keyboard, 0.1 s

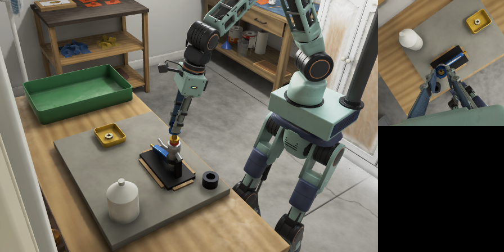R -14 613 880, -24 97 -5, -26 -1 97, 28. Base. Camera 1698, 3 58 82, 100 -4 0

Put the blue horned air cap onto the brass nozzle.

> f5 x9
